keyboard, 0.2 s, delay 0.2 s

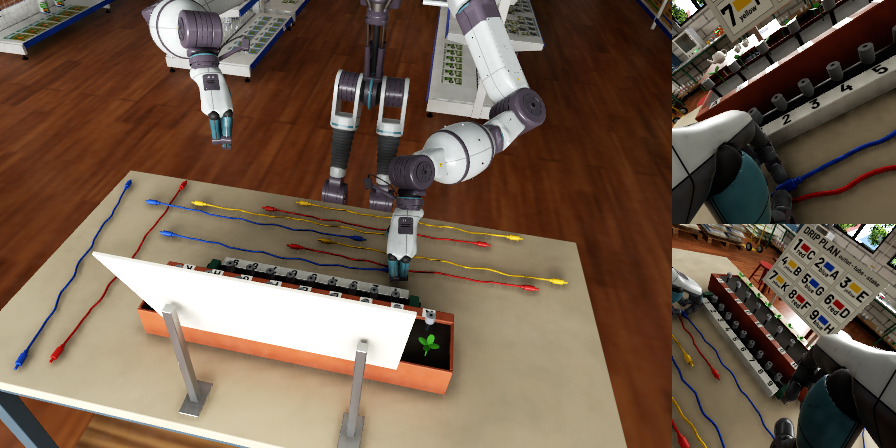R -239 615 976, 1 100 0, 23 0 -97, 12, tips 24 36 133, 26 82 135, 8 54 93. L 176 860 795, 1 100 0, 4 0 100, 1, tips 24 -41 133, 28 -70 135, 8 -54 93. Base. Camera 861, 3 66 75, 100 -4 0

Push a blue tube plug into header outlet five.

L> x1 thumb 1 -11 -4 index 2 7 -5 middle 0 1 -4
